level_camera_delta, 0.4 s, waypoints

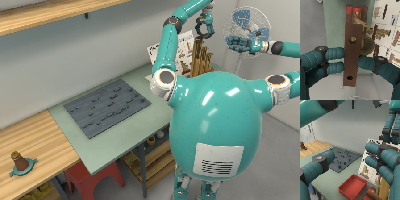R 424 565 1079, -98 -1 20, 20 -1 98, 46, tips 0 -32 145, 12 31 147, -12 31 146. L 309 600 1247, -1 100 -2, -60 1 80, 16, tips 0 18 129, 12 -14 130, -12 -15 130. Base. Camera 961, -1 66 75, 100 2 0

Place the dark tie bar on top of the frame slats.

R500500500500500500499t500499500i500500499m500500500 L493500505501500498485t500495498i500504498m500504499 B500500500
